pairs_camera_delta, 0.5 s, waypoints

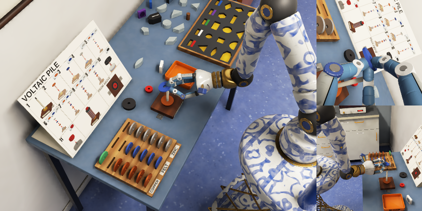R 46 -69 1291, -97 12 20, -10 -99 13, 2, tips 0 -8 145, 10 6 147, -7 2 145. Base. Camera 1171, 0 -57 -82

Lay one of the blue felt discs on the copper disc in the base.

position x=+12 y=-20 z=+27 rotation rx=+1.3 ry=-8.8 rz=+2.7 grip=-2 thumb thumb_x=+1 thumb_y=+9 thumb_z=-5 index index_x=-16 index_y=-9 index_z=-10 middle middle_x=+12 middle_y=-5 middle_z=-8 | base forward=+0 left=+0 turn_left=+0.0
